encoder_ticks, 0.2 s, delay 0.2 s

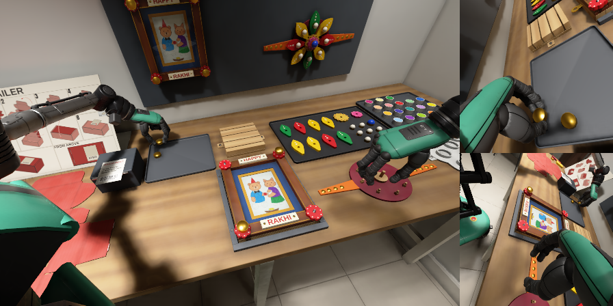R joints 97 30 -92 66 127 -80 -82, 546 -85 122, 0 0 -100, -40 91 0, 35, tips 15 22 124, 24 72 125, 7 72 125, -10 40 66, -21 39 60. L joints 83 80 -91 57 133 -58 -71, 494 584 44, 0 0 -100, -84 55 0, 19, tips 15 -28 125, 24 -62 125, 6 -63 126, -10 -40 58, -21 -40 52. Torso joints 225. Base. Head 30 35. Camera 141 45 482, 62 41 -67, 49 -87 -7
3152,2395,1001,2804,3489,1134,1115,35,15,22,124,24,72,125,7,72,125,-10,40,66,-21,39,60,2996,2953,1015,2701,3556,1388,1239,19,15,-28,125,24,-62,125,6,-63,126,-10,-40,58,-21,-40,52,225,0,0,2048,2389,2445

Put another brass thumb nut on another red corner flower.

3151,2395,1001,2804,3489,1134,1115,35,15,21,124,24,72,125,6,71,125,-10,40,66,-21,39,60,3040,3076,1048,3016,3352,1476,1576,4,15,-37,123,23,-59,124,6,-58,124,-10,-42,57,-21,-41,52,225,0,0,2048,2388,2444
